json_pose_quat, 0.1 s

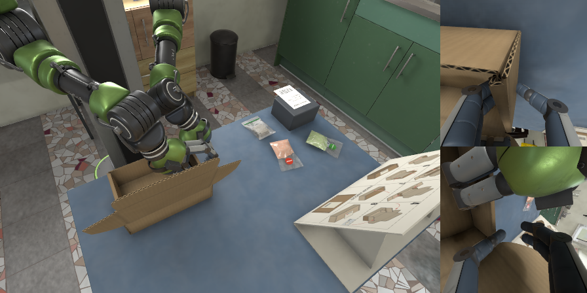R 523 103 118, 18 78 -60, -12 62 77, 25, tips 0 -21 145, 12 20 146, -12 20 147. L 475 100 36, 39 -15 -91, 12 99 -11, 4, tips 0 10 142, 12 -11 145, -12 -10 144. Base. Camera 852 -83 640, -53 36 -77, 53 85 3
{"right": {"position": [0.523, 0.103, 0.118], "rotation": [0.110, -0.015, 0.894, 0.434], "gripper": 0.025, "thumb": [0.000, -0.021, 0.145], "index": [0.012, 0.020, 0.146], "middle": [-0.012, 0.020, 0.147]}, "left": {"position": [0.475, 0.100, 0.036], "rotation": [0.202, 0.049, 0.976, -0.068], "gripper": 0.004, "thumb": [0.000, 0.010, 0.142], "index": [0.012, -0.011, 0.145], "middle": [-0.012, -0.010, 0.144]}, "base": [0.000, 0.000, 0.000]}

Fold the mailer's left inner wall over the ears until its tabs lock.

{"right": {"thumb": [0.000, -0.022, 0.146], "index": [0.012, 0.020, 0.147]}, "left": {"position": [0.476, 0.100, 0.034], "rotation": [0.205, 0.043, 0.976, -0.057], "gripper": 0.000, "thumb": [0.000, 0.004, 0.139], "index": [0.012, -0.006, 0.143], "middle": [-0.012, -0.004, 0.142]}}
